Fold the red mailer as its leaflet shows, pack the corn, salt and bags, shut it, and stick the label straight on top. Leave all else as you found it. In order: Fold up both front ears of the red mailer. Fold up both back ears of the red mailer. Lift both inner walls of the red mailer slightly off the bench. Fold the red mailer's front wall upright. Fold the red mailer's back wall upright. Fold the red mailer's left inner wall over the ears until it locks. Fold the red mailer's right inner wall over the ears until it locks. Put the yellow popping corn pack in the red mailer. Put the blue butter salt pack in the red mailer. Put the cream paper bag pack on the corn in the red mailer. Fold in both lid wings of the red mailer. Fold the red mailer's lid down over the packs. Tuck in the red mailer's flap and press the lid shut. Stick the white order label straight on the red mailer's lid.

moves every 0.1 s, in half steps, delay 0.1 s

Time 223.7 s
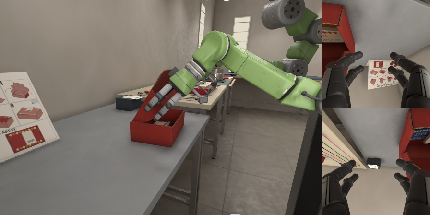C516 R531534470442569543454516413093t518445647i518554647m482554647r482446647e641511448 L495541377436577498484484403059t519538647i518463647m482462647r482537646e600524350

L489492496
hold
hold
hold
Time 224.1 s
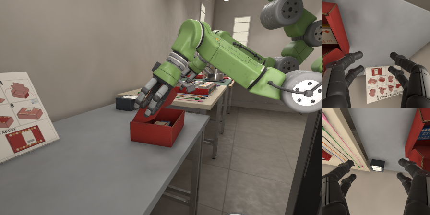C516 R530529474450574546453521414099t518442647i518558647m482558647r482442647e634509448 L490539376446584490483478404059t519538647i518463647m482462647r482537646e588520355

hold
hold
hold
R502500499
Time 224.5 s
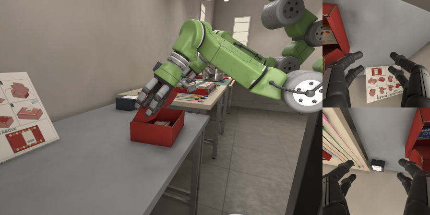C516 R530529474450574546453521414099t518442647i518558647m482558647r482442647e634510448 L490539376446584490483478404059t519538647i518463647m482462647r482537646e588520355

hold
R502498499
hold
R496476502499498498500e482502499 L492498501504502494500
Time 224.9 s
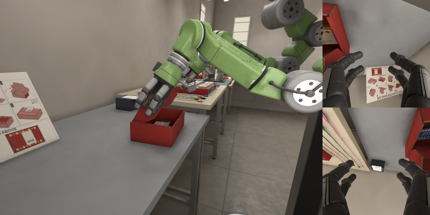C516 R530529473450573546453521414099t518442647i518558647m482558647r482442647e634510448 L491539376446584490483478404059t519538647i518463647m482462647r482537646e588520355

R488434503497498493500e445504498 L475498507513508481500
R483404505496498491500e413496497 L459496512520510471500e464484507
R479394507497498488500 L455496511523512468500
R487404486490492493500e415478501 L456502509517510464500
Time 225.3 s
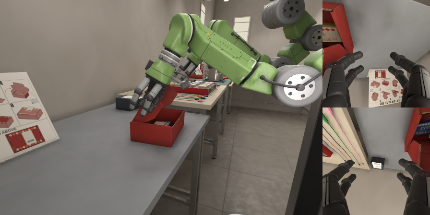C516 R527515474453577544455522413099t518442647i518558647m482558647r482442647e619508447 L485540379458591502476491403059t519538647i518462647m482462647r482538646e575514358

R502422451480486500500e445488500 L460510509503504463500e446476507
R505446423476482506500e468494497 L470514511494500468500
R494468408481486506500e473498492 L479508512493500475500
R482488401485490505500e474496485 L484506509495500483500e471482509
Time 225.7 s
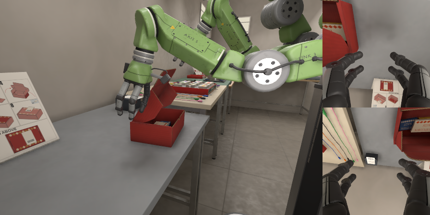C516 R526500463449581529464510407099t518442647i518558647m482558647r482442647e610506446 L477542381483598505472500404059t519538647i518462647m482462647r482538646e558505361

R473498396487492501500 L488508508495500489500
R470502397490492502500 L488504508496500491500
R469506402490492502500 L489504509498500490500
R464518415493494503500 L491506510497500488500
